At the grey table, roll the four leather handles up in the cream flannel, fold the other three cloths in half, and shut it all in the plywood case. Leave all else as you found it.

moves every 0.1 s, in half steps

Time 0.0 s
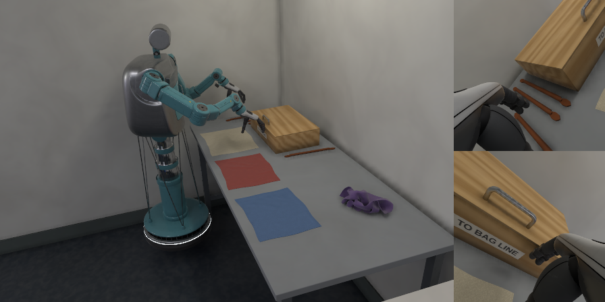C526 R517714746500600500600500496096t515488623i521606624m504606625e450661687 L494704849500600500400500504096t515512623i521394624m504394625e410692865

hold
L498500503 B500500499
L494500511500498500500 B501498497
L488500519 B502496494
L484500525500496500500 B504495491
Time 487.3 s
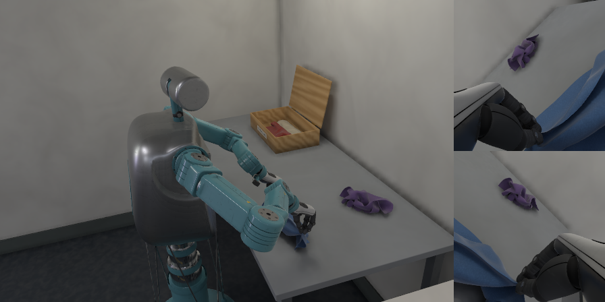C526 R548715517498600500596502528000t516541625i522551626m506548625e507650441 L529720576498600500404498472000t516460625i520449625m506452625e486677639

R505476504 L512458511
R504470505 L512458511
R504466508 L510458513
R507462508 L507458510
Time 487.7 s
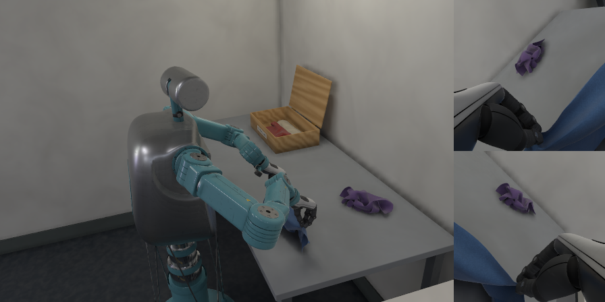C526 R549709519498600500596502528000t516541625i522551626m506548625e507649441 L532710578498600500404498472000t516460625i520449625m506452625e488673641

R508460509 L507458510e511476508
R508460509 L508456509e516462509
R508460509 L507458508e517456510
R505470506 L505466506e511466508
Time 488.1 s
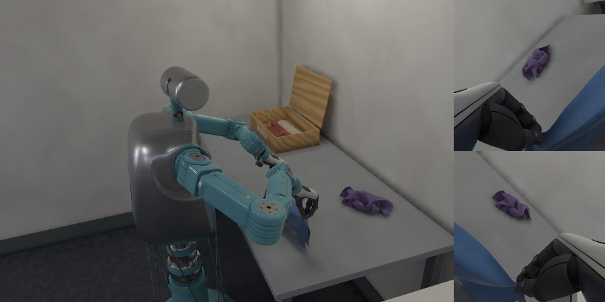C526 R550700520498600500596502528000t516541625i522551626m506548625e509646442 L533702580498600500404498472000t516460625i520449625m506452625e491666643

R504480505 L504478505e506482505
hold
hold
hold
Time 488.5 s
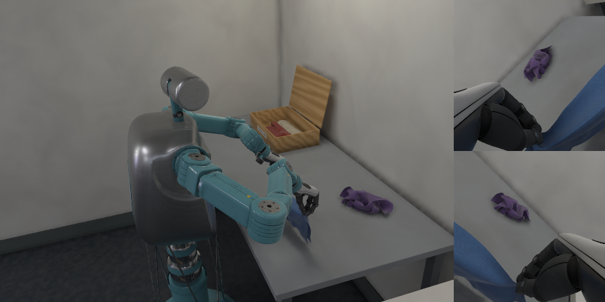C526 R551698521498600500596502528000t516541625i522551626m506548625e510646442 L533700580497600500404498472000t516460625i520449625m506452625e492664643

hold
hold
L500500500
R500500497
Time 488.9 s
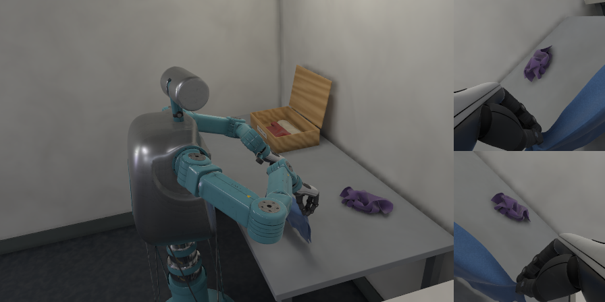C526 R551698521498600500596502528000t516541625i522551626m506548625e510646442 L533700580497600500404498472000t516460625i520449625m506452625e492664643

hold
hold
hold
hold
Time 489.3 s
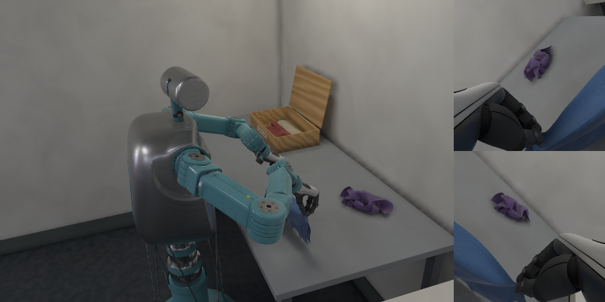C526 R551698521498600500596502528000t516541625i522551626m506548625e510645442 L533700580497600500404498472000t516460625i520449625m506452625e492664643

hold
hold
hold
hold
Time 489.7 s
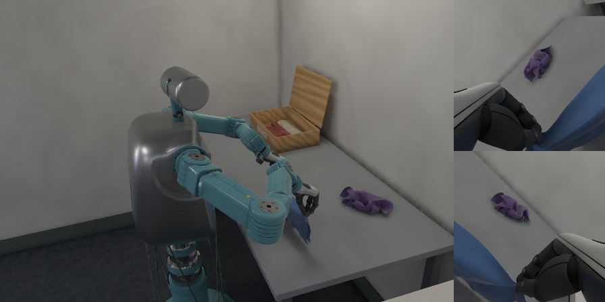C526 R551698521498600500596502528000t516541625i522551626m506548625e510645442 L533700580497600500404498472000t516460625i520449625m506452625e492664643

hold
hold
hold
hold
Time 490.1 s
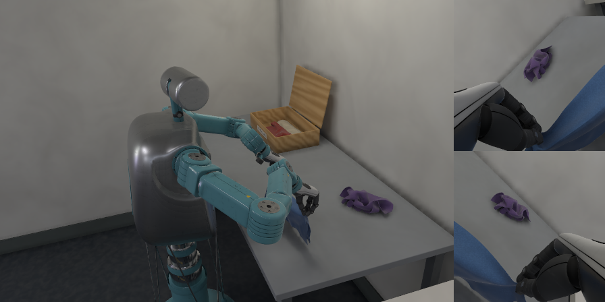C526 R551698521498600500596502528000t516541625i522551626m506548625e510645442 L533700580497600500404498472000t516460625i520449625m506452625e492664643

hold
hold
hold
hold
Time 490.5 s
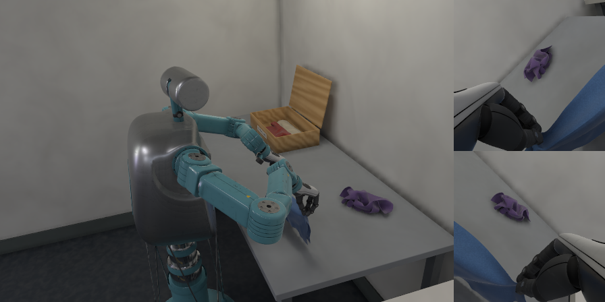C526 R551698521498600500596502528000t516541625i522551626m506548625e510645442 L533700580497600500404498472000t516460625i520449625m506452625e492664643

hold
hold
hold
R500490513 L502488511
R504476525 L504474525
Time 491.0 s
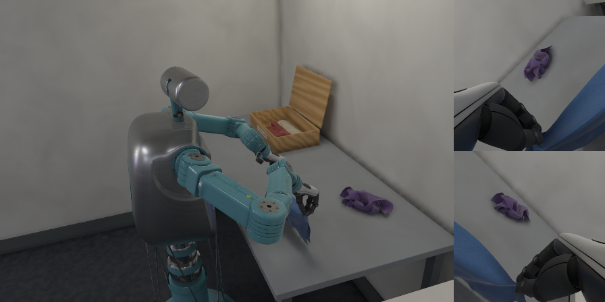C526 R551698521498600500596502528000t516541625i522551626m506548625e510645443 L534699581497600500404498472000t516460625i520449625m506452625e492663644

R506464539 L504462538498500499500e494472535
R506458545 L505456544e494454545
R506456549 L506452549e491452546
R506456549 L506454549500500500500e485464544
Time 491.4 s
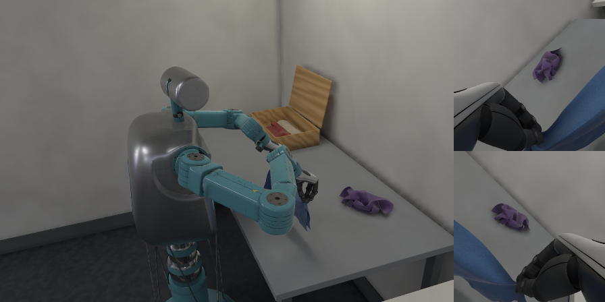C526 R552689530498600500596502528000t516541625i522551626m506548625e518644451 L535690590498600500404498472000t516460625i520449625m506452625e490655652

R505460554 L505458554
R502464557e540482557 L505460556
R503468560e537482560 L503468560
R503472562e535486564 L502474561
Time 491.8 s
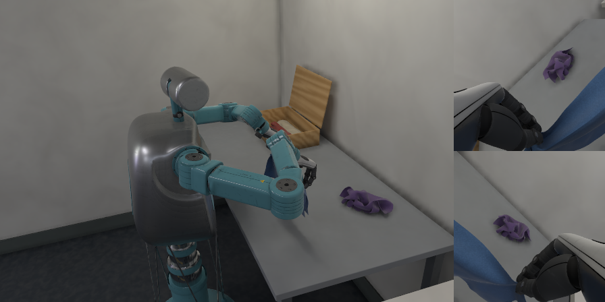C526 R553682542498600500596502528000t516541625i522551626m506548625e526641462 L535682602498600500404498472000t516460625i520449625m506452625e485651661

R502476564e532488564 L502474564
R502478561 L502476561
R501482548 L501482548
R500488530 L502488531
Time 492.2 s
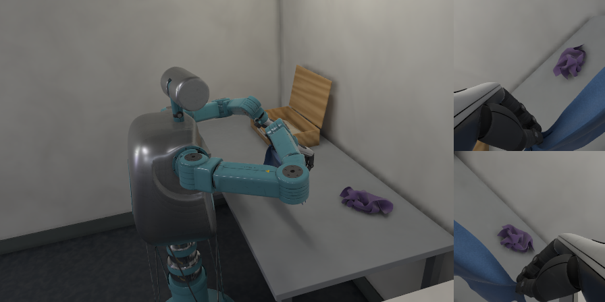C526 R553677555498600500596502528000t516541625i522551626m506548625e532639475 L536677614498600499404498472000t516460625i520449625m506452625e478648669

R500494513 L501494516
hold
hold
R500500500
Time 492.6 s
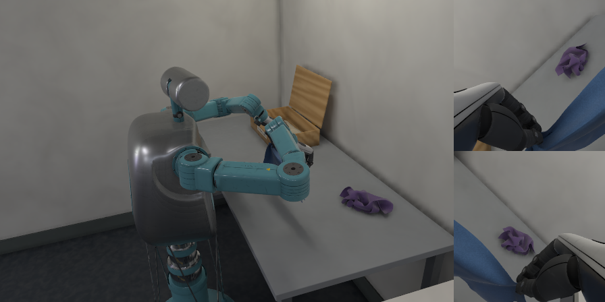C526 R553676556498600500596502528000t516541625i522551626m506548625e533638477 L536676616498600500404498472000t516460625i520449625m506452625e477648671

hold
hold
hold
hold
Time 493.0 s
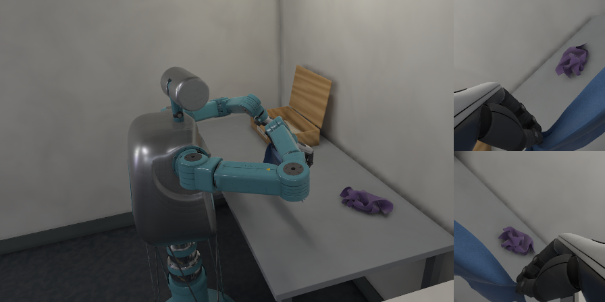C526 R553676556498600500596502528000t516541625i522551626m506548625e533638477 L536676616498600500404498472000t516460625i520449625m506452625e477648671

hold
hold
B500501500
B500505500
B500512500
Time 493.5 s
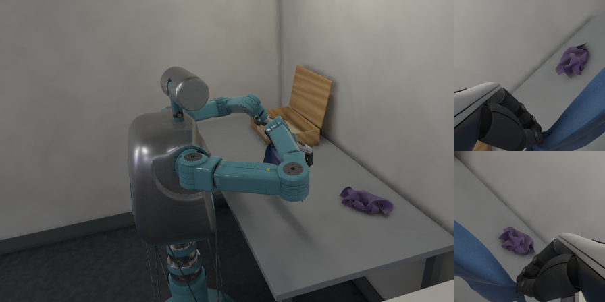C526 R553676557498600500596502528000t516541625i522551626m506548625e532638477 L536676617498600500404498472000t516460625i520449625m506452625e477648671

B501521500
B501530500
B501538500
B501544501
